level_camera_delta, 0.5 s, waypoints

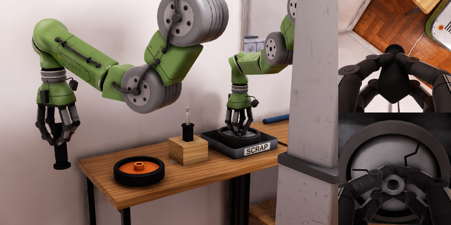R 251 484 1435, 0 100 0, -82 0 -58, 1, tips 20 -10 145, 18 7 146, -18 4 145, -18 -8 146. L -284 339 971, 0 100 0, 93 0 -38, 2, tips 19 9 146, 18 -10 146, -18 -10 146, -18 9 145. Base. Camera 1274, 0 27 96, 100 2 0

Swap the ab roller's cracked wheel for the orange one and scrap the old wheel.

R500512500500500500499t499509496i500482491m500485492r500519490 L500500499500500500498t498476485i503534479m503534478r502468480 B500500500
